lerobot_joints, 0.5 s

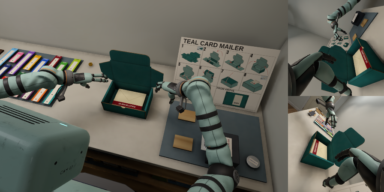R joints 46 38 -13 99 98 -90 3, 550 -141 981, 15 19 -97, 46 85 24, 67, tips 13 0 105, 18 79 106, 4 79 105. L joints 57 76 -53 116 85 -26 -11, 532 164 999, 50 -21 -84, -31 86 -40, 81, tips 12 10 103, 18 -88 105, 4 -89 105. Torso joints 238. Base. Camera 52 -203 1617, 59 18 -79, 26 -96 -2
{"right_j1.pos": 46.2, "right_j2.pos": 38.2, "right_j3.pos": -13.3, "right_j4.pos": 99.5, "right_j5.pos": 98.1, "right_j6.pos": -89.9, "right_j7.pos": 2.7, "right_grip.pos": 83, "right_thumb_x.pos": 12.5, "right_thumb_y.pos": -0.1, "right_thumb_z.pos": 104.6, "right_index_x.pos": 18.0, "right_index_y.pos": 79.0, "right_index_z.pos": 105.6, "right_middle_x.pos": 3.8, "right_middle_y.pos": 79.0, "right_middle_z.pos": 104.9, "left_j1.pos": 57.4, "left_j2.pos": 75.9, "left_j3.pos": -52.5, "left_j4.pos": 115.8, "left_j5.pos": 84.6, "left_j6.pos": -25.8, "left_j7.pos": -11.0, "left_grip.pos": 100, "left_thumb_x.pos": 12.5, "left_thumb_y.pos": 9.7, "left_thumb_z.pos": 103.5, "left_index_x.pos": 18.1, "left_index_y.pos": -87.5, "left_index_z.pos": 104.7, "left_middle_x.pos": 3.6, "left_middle_y.pos": -88.6, "left_middle_z.pos": 105.1, "t1.pos": 237.9, "forward.pos": 0.0, "left.pos": 0.0, "turn_left.pos": 0.0}

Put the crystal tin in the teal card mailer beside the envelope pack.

{"right_j1.pos": 27.3, "right_j2.pos": 55.7, "right_j3.pos": 0.2, "right_j4.pos": 113.0, "right_j5.pos": 96.6, "right_j6.pos": -90.2, "right_j7.pos": 23.5, "right_grip.pos": 83, "right_thumb_x.pos": 12.6, "right_thumb_y.pos": 0.4, "right_thumb_z.pos": 104.5, "right_index_x.pos": 17.9, "right_index_y.pos": 79.3, "right_index_z.pos": 105.5, "right_middle_x.pos": 3.7, "right_middle_y.pos": 79.3, "right_middle_z.pos": 104.9, "left_j1.pos": 19.6, "left_j2.pos": 48.2, "left_j3.pos": -11.3, "left_j4.pos": 128.1, "left_j5.pos": 27.5, "left_j6.pos": -31.7, "left_j7.pos": 29.6, "left_grip.pos": 100, "left_thumb_x.pos": 12.6, "left_thumb_y.pos": 9.5, "left_thumb_z.pos": 103.6, "left_index_x.pos": 18.1, "left_index_y.pos": -89.1, "left_index_z.pos": 104.0, "left_middle_x.pos": 3.6, "left_middle_y.pos": -89.5, "left_middle_z.pos": 104.9, "t1.pos": 238.0, "forward.pos": 0.2, "left.pos": -0.1, "turn_left.pos": 0.0}
